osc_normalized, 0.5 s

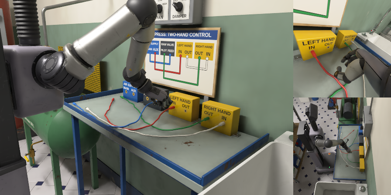R 472 -217 82, 45 14 -88, 31 -95 1, 8, tips 15 25 91, 15 54 92, 5 36 62, -8 34 55. Base. Camera -270 -772 386, 73 63 -27, 66 -75 1

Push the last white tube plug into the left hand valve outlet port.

[-0.139, 0.690, -0.004, 0.004, 0.005, 0.290, 0.81, 0.000, 0.000, 0.000, 0.000, 0.000, 0.000, 0.000, 0.000, 0.000, 0.000, 0.000, 0.000, 0.000, 0.000, 0.000]
